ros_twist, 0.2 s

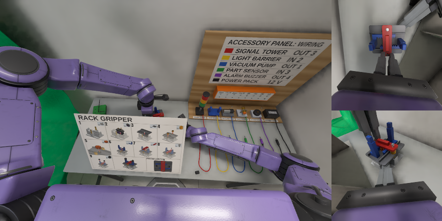R 453 15 870, 47 77 -42, 85 -52 0, 0. L 475 98 924, 0 0 -100, -100 -6 0, 12. Base. Head 1 58. Camera 118 2 1537, 54 1 -84, 3 -100 0

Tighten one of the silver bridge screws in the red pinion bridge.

right_twist: {linear: {x: 0.000, y: 0.000, z: 0.000}, angular: {x: 0.00, y: 0.00, z: 0.00}}
right_gripper: {position: 0.000}
left_twist: {linear: {x: -0.017, y: -0.010, z: 0.000}, angular: {x: -0.01, y: 0.00, z: 2.10}}
left_gripper: {position: 0.012}
cmd_vel: {linear: {x: 0.000, y: 0.000}, angular: {z: 0.00}}
head: {pan: 0.00, tilt: 0.00}
